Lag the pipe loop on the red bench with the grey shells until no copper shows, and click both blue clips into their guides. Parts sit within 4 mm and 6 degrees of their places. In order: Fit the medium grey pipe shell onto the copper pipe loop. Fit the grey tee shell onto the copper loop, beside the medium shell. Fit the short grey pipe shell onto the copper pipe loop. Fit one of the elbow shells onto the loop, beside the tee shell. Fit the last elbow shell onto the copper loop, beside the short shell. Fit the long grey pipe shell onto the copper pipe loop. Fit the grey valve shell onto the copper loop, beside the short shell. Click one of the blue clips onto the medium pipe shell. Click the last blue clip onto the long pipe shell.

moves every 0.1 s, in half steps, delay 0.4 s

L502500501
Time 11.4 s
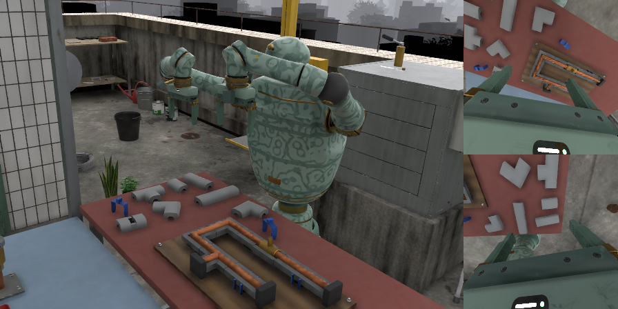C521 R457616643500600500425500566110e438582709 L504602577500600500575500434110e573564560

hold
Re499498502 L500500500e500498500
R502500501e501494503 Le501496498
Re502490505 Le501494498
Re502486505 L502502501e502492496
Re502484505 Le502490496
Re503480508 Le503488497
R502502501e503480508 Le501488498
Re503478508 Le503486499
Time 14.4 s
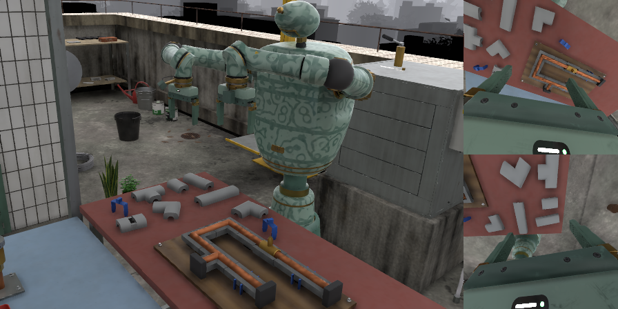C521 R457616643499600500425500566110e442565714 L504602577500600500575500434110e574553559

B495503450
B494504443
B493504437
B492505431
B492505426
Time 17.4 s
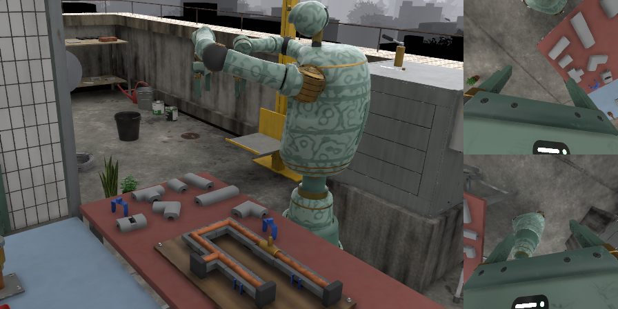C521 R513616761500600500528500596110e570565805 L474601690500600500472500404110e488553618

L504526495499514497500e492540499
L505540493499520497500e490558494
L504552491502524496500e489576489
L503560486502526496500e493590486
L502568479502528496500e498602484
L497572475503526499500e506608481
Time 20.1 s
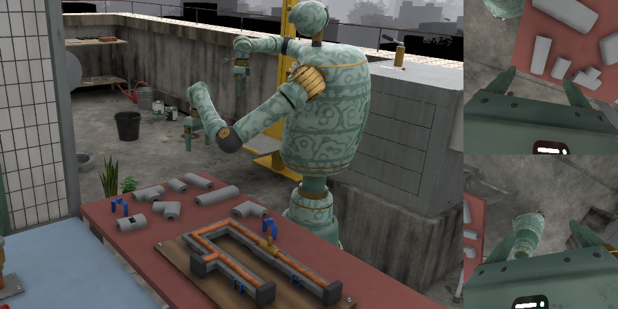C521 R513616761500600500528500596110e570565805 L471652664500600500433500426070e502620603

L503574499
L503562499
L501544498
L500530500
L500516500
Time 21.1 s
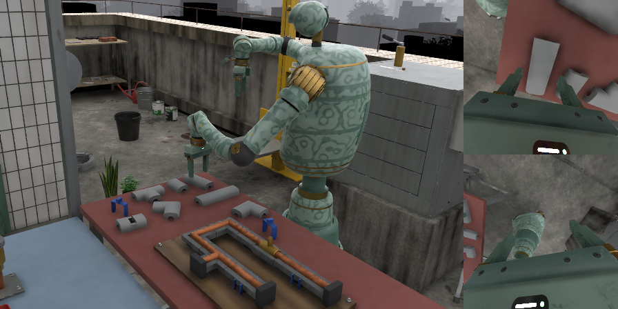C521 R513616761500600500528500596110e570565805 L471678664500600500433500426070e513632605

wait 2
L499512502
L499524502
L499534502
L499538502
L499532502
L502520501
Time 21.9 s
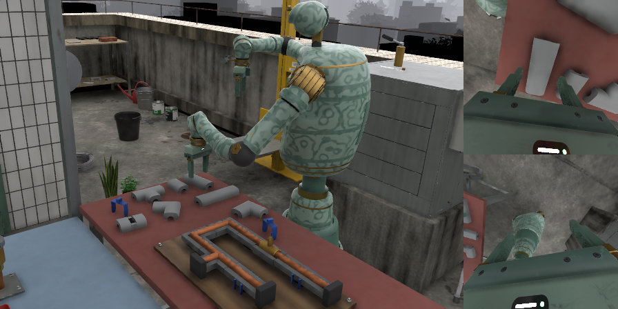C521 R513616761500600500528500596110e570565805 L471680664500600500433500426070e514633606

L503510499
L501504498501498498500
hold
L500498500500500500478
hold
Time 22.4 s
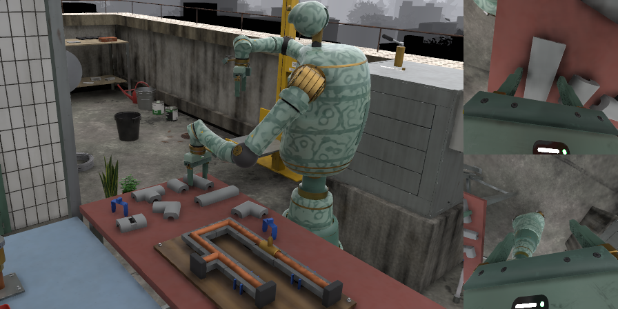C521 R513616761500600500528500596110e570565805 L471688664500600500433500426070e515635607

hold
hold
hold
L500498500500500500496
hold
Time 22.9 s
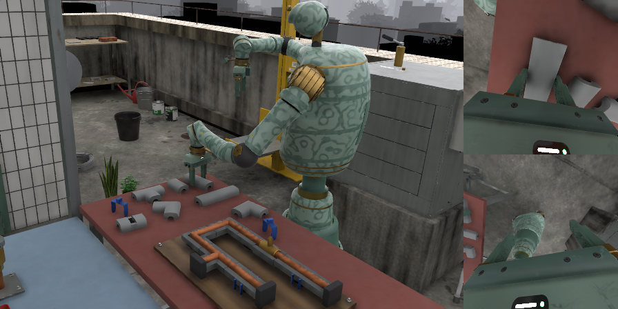C521 R513616761500600500528500596110e570565805 L471688664501600500434500425051e515635607

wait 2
L501484498
L500464496
L497440481501500503500
L493424460e489482463
L488420430500502500500
L483426404
L484440385
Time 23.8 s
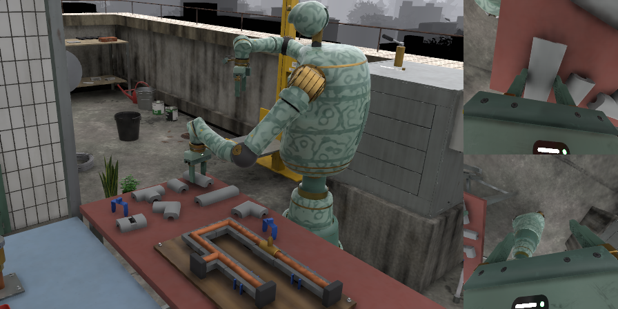C521 R513616761500600500528500596110e570565805 L470681663500600501434500425051e514633604

L488454376499502497500e514464408
L492464371498504499500e528470410
L495472370500504500500e536468413
L500480368500504500500e543468416
L504484368500504500500e550468421
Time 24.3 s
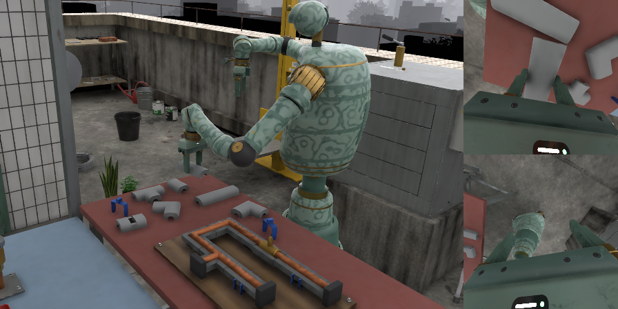C521 R513616761500600500528500596110e570565805 L466664637500600501433500426051e513624584

L511490368498504499500e554468427
L515492368498504499500e557466435
L521494370500504500500e561466441
L524496372500504500500e564468448
L531500372498504499500e565472457
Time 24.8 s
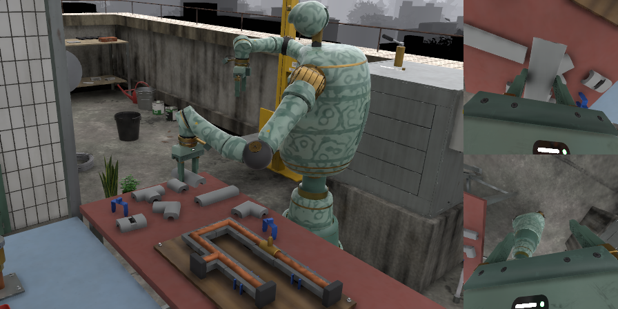C521 R513616761500600500528500596110e570565805 L466659606499600501430500429051e522618566

L536500374498506499500e565484468
L542500377e565496479
L548500377498504499500e561508488
L554502379498504499500e557516497
L559504382498504499500
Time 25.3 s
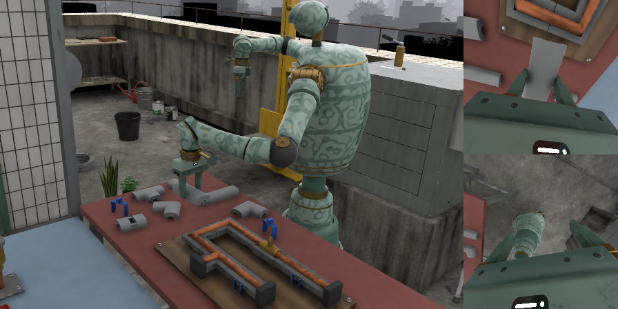C521 R513616761500600500528500596110e570565805 L471658571499600501427500431051e539610550

L563504383498504499500
L568506387498504499500
L571508391
L574510392499502497500e523514507
L579514396499504497500
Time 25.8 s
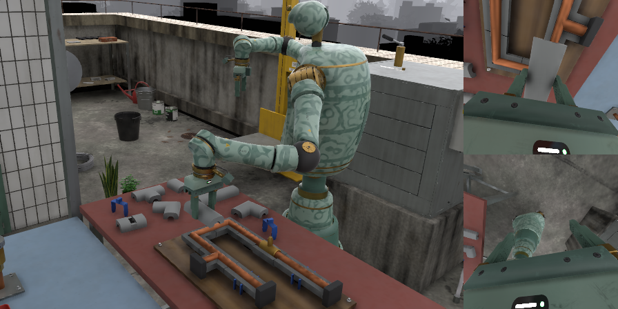C521 R513616761500600500528500596110e570565805 L484658539499600501424500435051e555611547

L578518404
L569520420498502499500
L558524437
L540528460
L522530479
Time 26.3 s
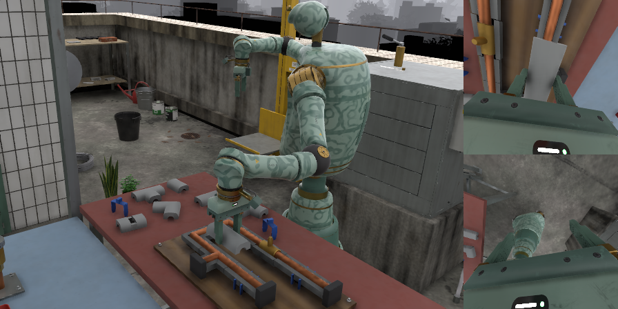C521 R513616761500600500528500596110e570565805 L503660509499600501422500437051e562614548

L509522493
L502512501
hold
hold
hold
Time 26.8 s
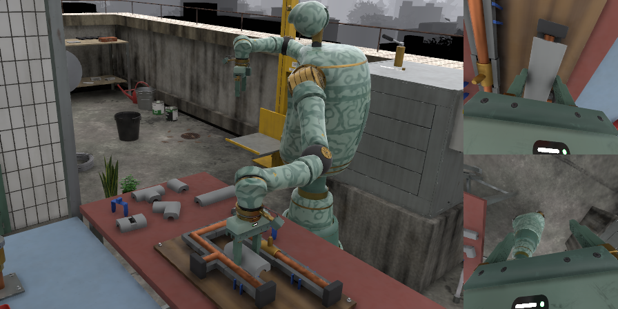C521 R513616761500600500528500596110e570565805 L514667496500600500422500438051e563615548

L502502496
L500506494
L500512496
L499518497
L500522500
L502524501
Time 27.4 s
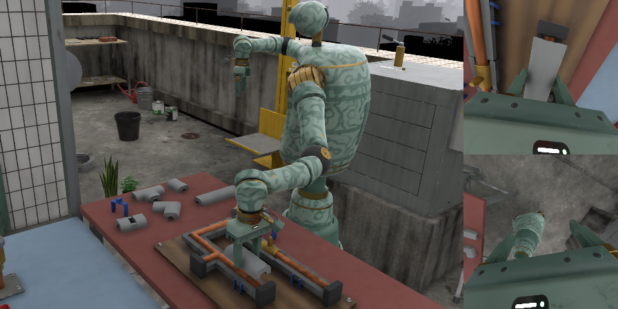C521 R513616761500600501528500596110e570565805 L514668496500600500422500438051e563615548

L503524499
L504522495
L503518497
L501514498
L500510500
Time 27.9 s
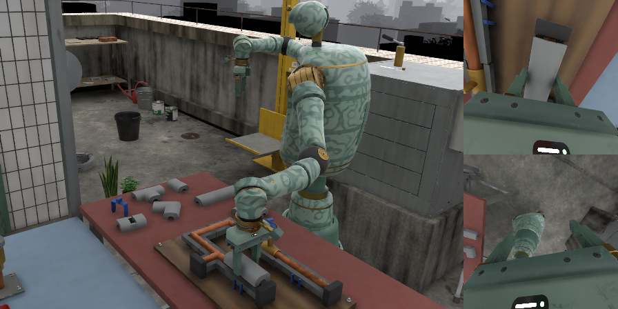C521 R513616761500600501528500596110e570565805 L514673495500600500422500438051e562616549

L500506500
L500506500
hold
hold
L502504501500500500519
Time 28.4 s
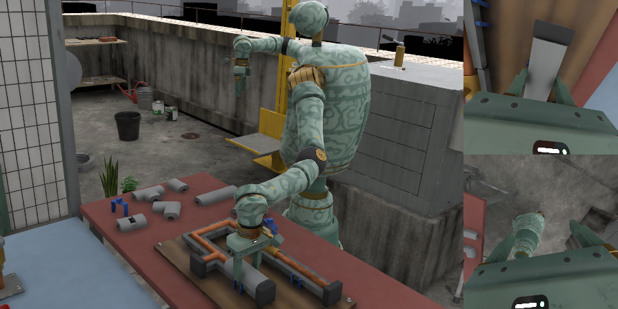C521 R514616761500600500528500596110e570565805 L514677495500600500422500438051e560616549

L502502501
L500498500
hold
hold
hold
hold
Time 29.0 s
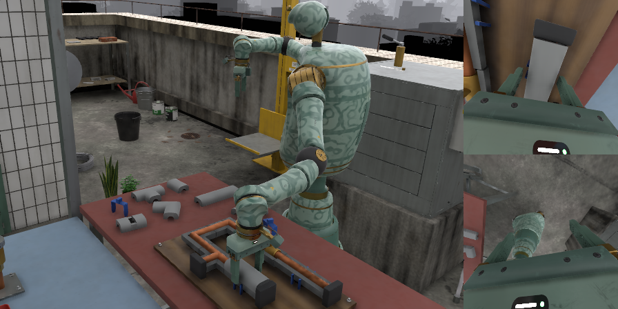C521 R513616761500600501528500596110e570565805 L514678495500600500422500438070e561616550

hold
L500482500
L498464504
L487454512500498500500
L472452525500494500500
L445456549500486500500
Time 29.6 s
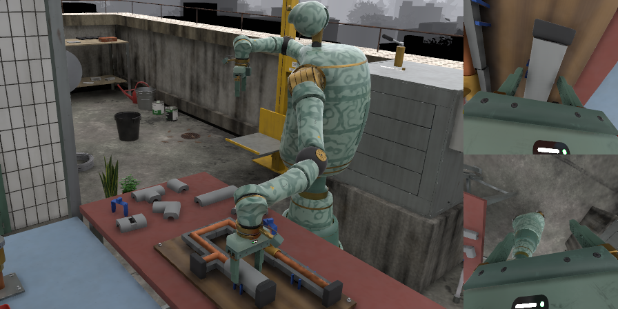C521 R513616761500600501528500596110e570565805 L514677495500600500422500438070e561616549

L423466572501478498500
L409474586501472498500e466502503
L406480593502468501500
L408486598502466501500
L410490604502464501500
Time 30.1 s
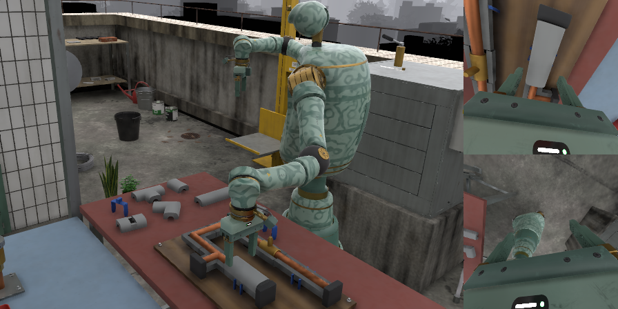C521 R514616761500600501528500596110e570565805 L505665503500600499426500432070e560615549

L411492606502462501500
L415494608502460501500e441488506
L419496609502460501500e436494513
L422496613501460503500e433498520
L425498614501458503500e431504530
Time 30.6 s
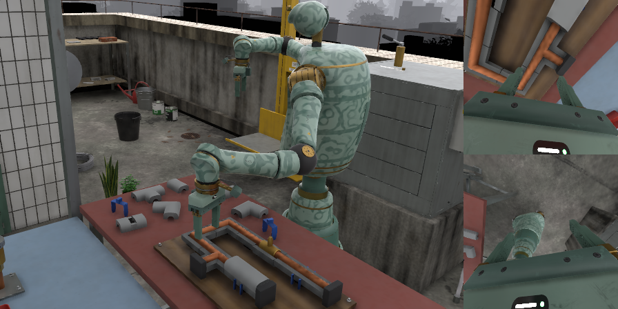C521 R513616761500600501528500596110e570565805 L481661529501600499450500413070e549613549

L428498618502456501500e427512541
L434500620502458501500e427518552
L437502623502458501500e430520560
L440502625501460503500e432520567
L445504624499460502500e435518575
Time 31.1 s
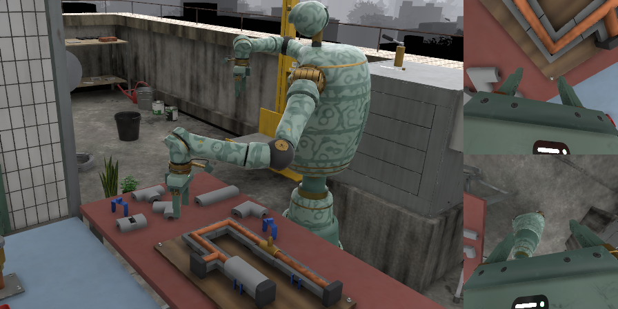C521 R513616761500600501528499596110e570565805 L461661559501600500485500401070e531613556

L449506626499462502500e439516581
L452508627500462500500e443512587
L458514630502464501500e448510591
L462518629501466503500e455506594
L468526625499470502500e462504597
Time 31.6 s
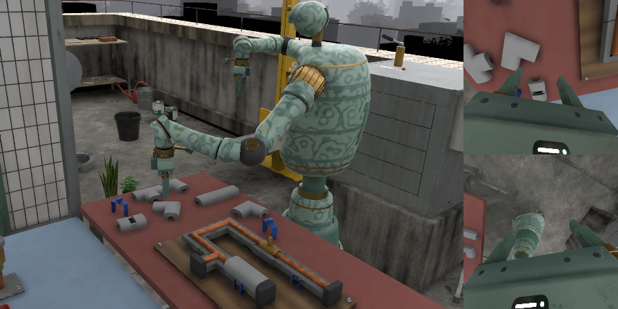C521 R513615761500600501528499596110e570564805 L446662592500600500523500403070e513618575

L473534619499474502500
L480544598502480501500
L486552572502486501500
L493550538501492503500
L498542514
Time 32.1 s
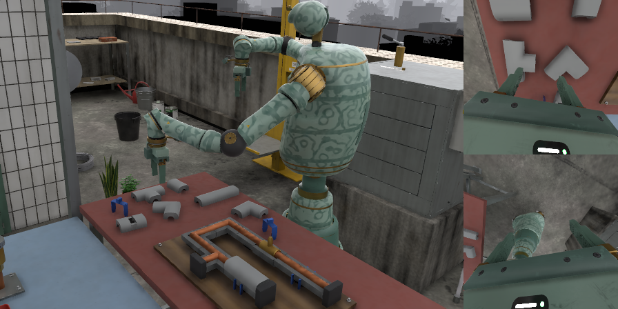C521 R513616761500600501528500596110e570565805 L436667627501600500552499414070e501619601

L500526500
L501512498500500500500
hold
hold
hold
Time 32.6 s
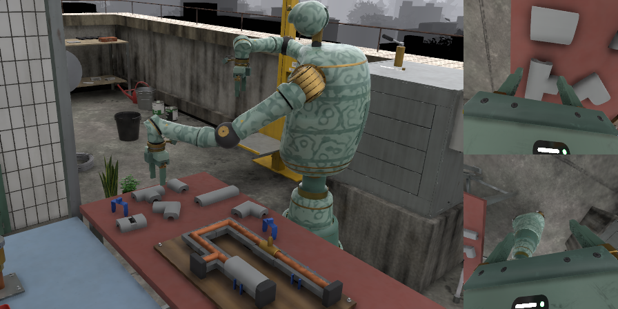C521 R513616761500600501528500596110e570565805 L433678640500600500559500419070e499618611

hold
hold
L500512500
L501524498
L503532499
L503536499
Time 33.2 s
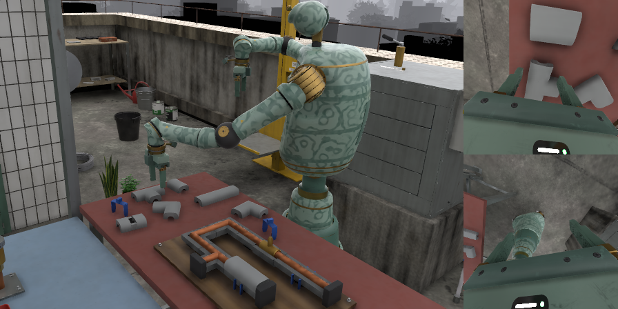C521 R513616761500600500528500596110e570565805 L433679640500600500559500419070e500618611

L500530500
L500518500
L500508500
hold
hold
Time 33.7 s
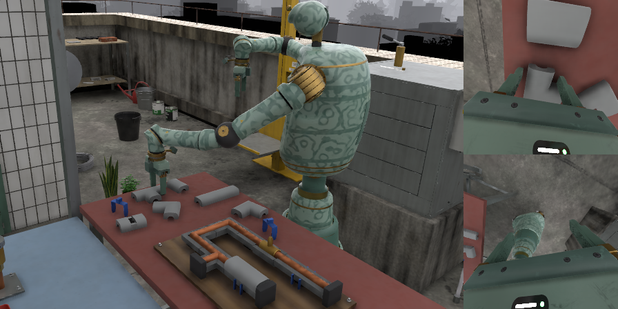C521 R513616761500600501528500596110e570565805 L433687640500600500559500420070e500619613

L500498500500500500478
hold
hold
hold
L501498498500500500496
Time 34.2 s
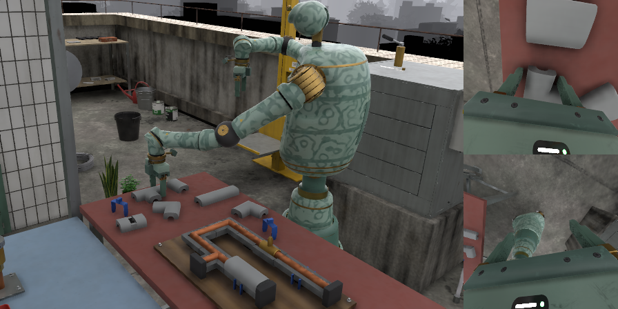C521 R513616761500600500528500596110e570565805 L433688640500600500559500419051e499618615

hold
hold
L502500501
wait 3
L501484498
L502466496
L508442486500504500500
L518426471500508500500
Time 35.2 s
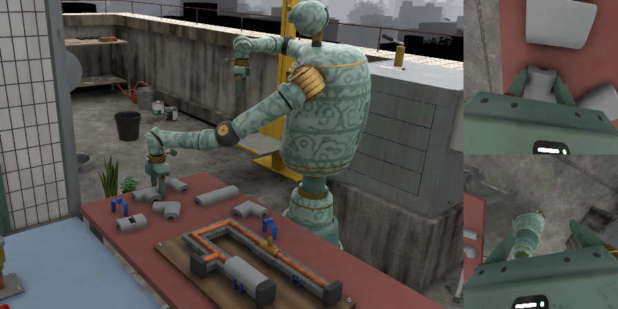C521 R513616761500600500528500596110e570565805 L433688640500600500559500419051e499618615

L531422446500516500500
L543428420500522500500e530510406
L552442405501528498500
L558454396499532497500
L562466391499536497500
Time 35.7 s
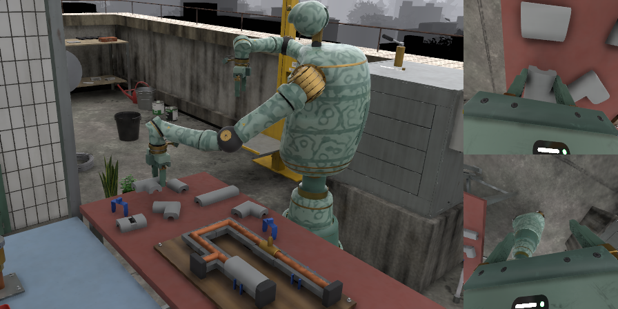C521 R513616761500600500528500596110e570565805 L436675636499600500556501417051e501621607

L562474389501538498500
L563482388501540498500
L563486388499542497500e570480414
L563490388499544497500e574480424
L563494388501544498500e577476432
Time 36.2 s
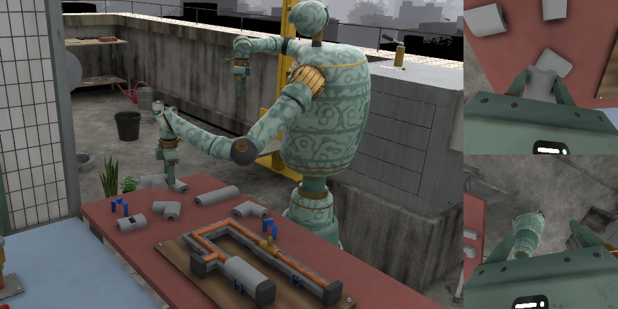C521 R513616761500600500528500596110e570565805 L450662609499600500530500405051e512621580

L561496387501544498500e579478444
L563498388498546499500e580486457
L563502388498546499500e579498472
L563502388498544499500e573506485
L563502388500542500500e565514494
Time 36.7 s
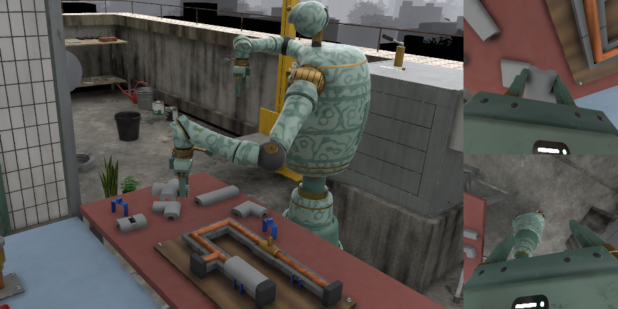C521 R513616761500600500528500596110e570565805 L467660576500600501487501401051e536615555

L563504388498542499500e556518501
L563508388498540499500e545518506
L563508388498538499500e536516508
L562512389498536499500e524514510
L560516395498532499500e514510508
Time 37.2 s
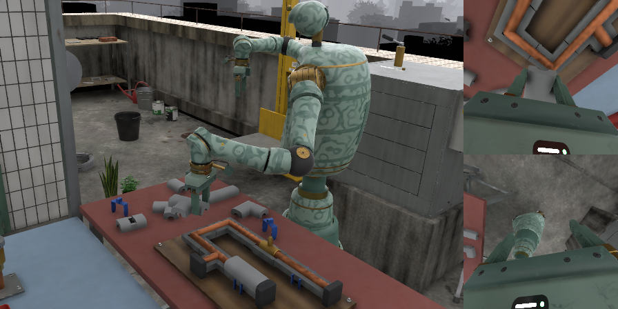C521 R513616761500600500528500596110e570565805 L483660546499600501449500414051e554617551

L552520411498526499500e507508505
L542522429498520499500e501506503
L528526453498512499500
L514526476500506500500
L506520490
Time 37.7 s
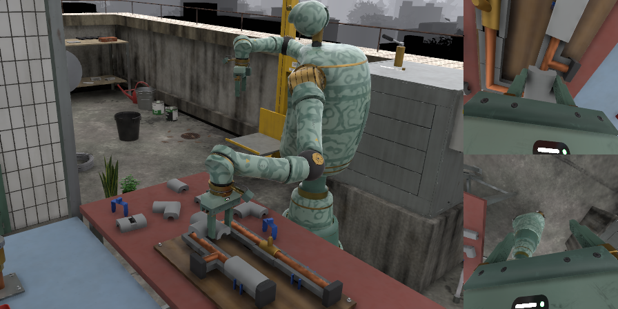C521 R513616761500600500528500596110e570565805 L498663519499600501426500433051e560621553

L503510497
hold
L500500500
hold
hold
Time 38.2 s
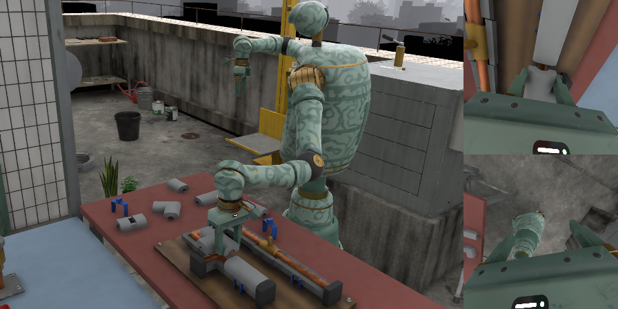C521 R513616761500600501528500596110e570565805 L501669512500600501422500438051e560622553

L500504500
L500510500
L500518500498500499500
L501524498
L500524496
L500522496
L500518496
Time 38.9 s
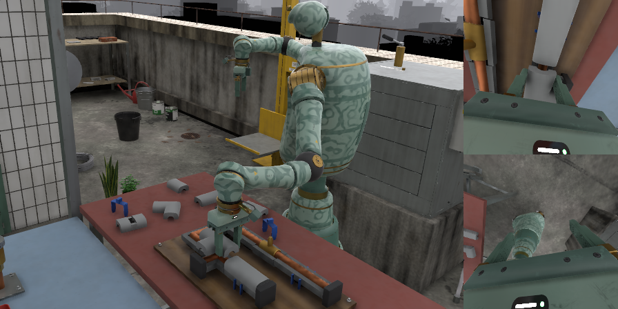C521 R513616761500600501528500596110e570565805 L501670512500600500422500438051e559622554

L501514498
L500510500
L499508502
hold
hold
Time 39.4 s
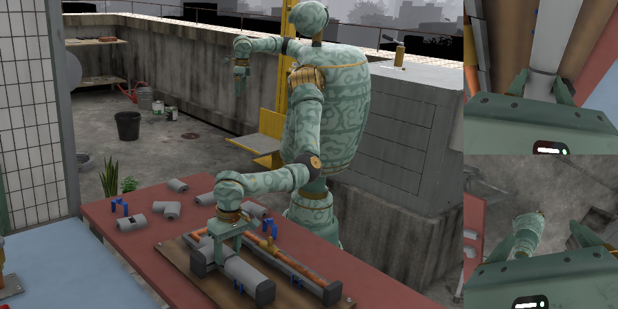C521 R513616761500600501528500596110e570565805 L501676511500600500422500438051e558623555

hold
L502502501500500500519
L502500501
hold
hold
L500498500
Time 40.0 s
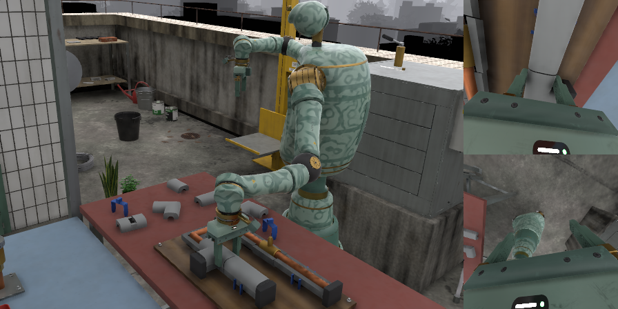C521 R513616761500600500528500596110e570565805 L501677511500600499422499438051e558624555

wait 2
L500482500
L499466502502500501500
L496454516
L488452534
L475456566501500498500e506502500
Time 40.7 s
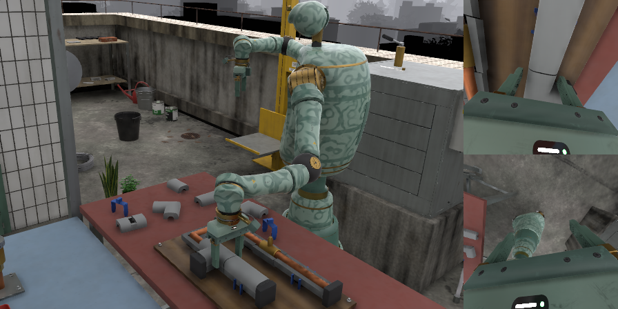C521 R513616761500600501528500596110e570565805 L501677511500600499422499438070e558624555

L466464594e506502502
L458472613e503498499
L455480620502498501500e495494496
L454488624e483490493
L453490626503498499500e471488492
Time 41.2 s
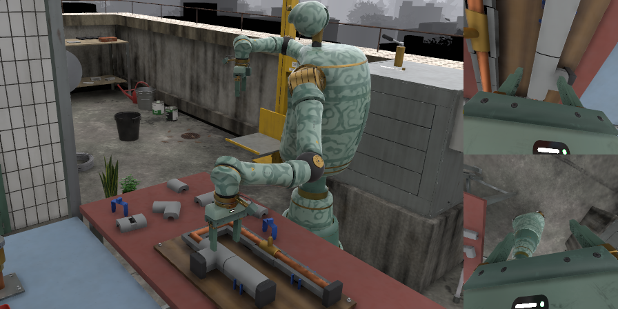C521 R513616761500600501528500596110e570565805 L497666521500600500422500437070e560623554

L454494628e459486494
L454494628502498501500e450486497
L452496627e438490503
L453498626502498501500e427496514
L453498626e422502527
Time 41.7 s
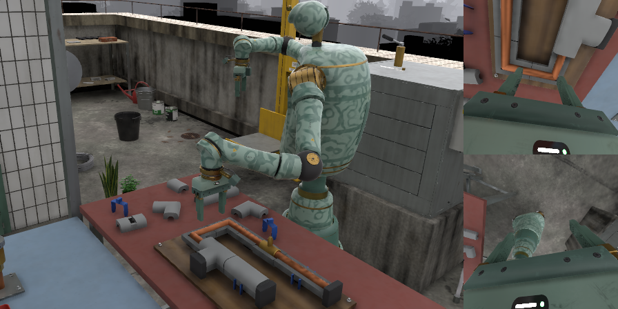C521 R513616761500600501528500596110e570565805 L486661553501600499423500436070e555620553

L453500626502498501500e419512540
L452502627e418520557
L452504627502498501500e419526571
L452506627e423526583
L452510627502498501500e430526592
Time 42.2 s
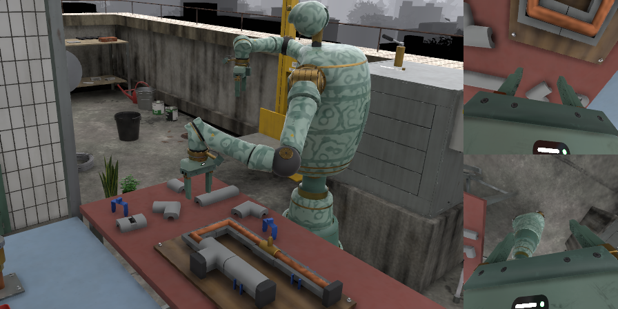C521 R513616761500600501528499596110e570564805 L475661584501600499424500436070e540618555

L452512627e437524602
L453518626501498503500e445522609
L455526622501498503500e456518614
L458534614e465512611
L468544595e478510595
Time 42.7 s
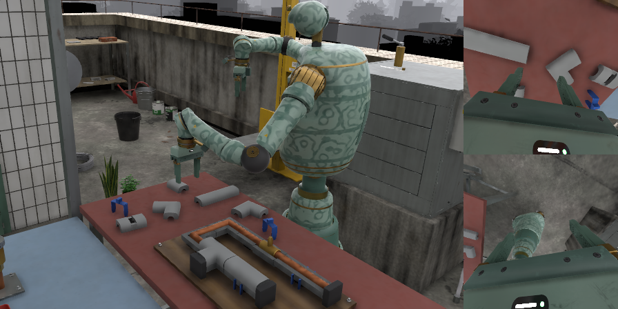C521 R513616761500600501528499596110e570564805 L463663617501600500425501434070e519624575

L476550568
L487546538
L494538515
L498524504
L499510502
